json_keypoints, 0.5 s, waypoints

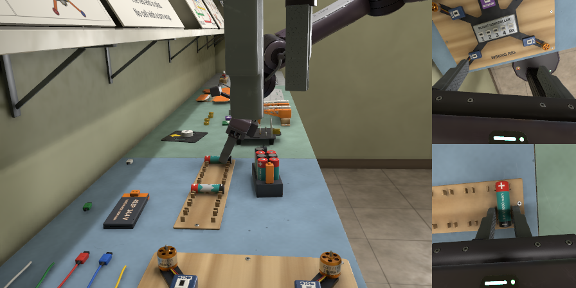R 689 -142 26, 40 14 -91, 34 -94 0, 26. L 379 389 289, 0 0 -100, 0 -100 0, 110. Base. Camera 286 672 333, 44 -85 -29, -89 -45 -4
{"right": {"points": [641.7, -158.7, 134.8, 681.4, -119.9, 26.0, 697.0, -163.2, 26.0]}, "left": {"points": [378.9, 389.2, 408.8, 378.5, 324.0, 288.9, 378.6, 454.0, 288.7]}, "base": [0.0, 0.0, 0.000]}

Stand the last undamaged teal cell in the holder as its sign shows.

{"right": {"points": [641.7, -158.8, 133.6, 683.9, -126.4, 24.9, 694.8, -156.6, 24.8]}, "left": {"points": [378.3, 388.8, 409.1, 378.1, 323.7, 289.1, 378.2, 453.7, 289.0]}}
